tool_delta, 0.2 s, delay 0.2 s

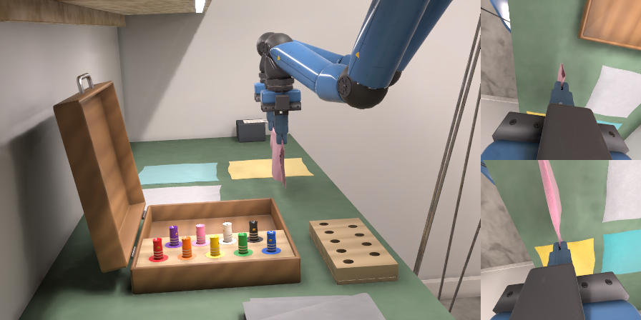R 81 274 1641, 0 100 0, -100 0 -6, 2. L 92 275 1442, 0 100 0, -100 0 -5, 2. Base. Camera 449, -1 22 98, 100 4 0

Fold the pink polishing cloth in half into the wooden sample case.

R523506499500501513501 L522530498500500514498 B500500500
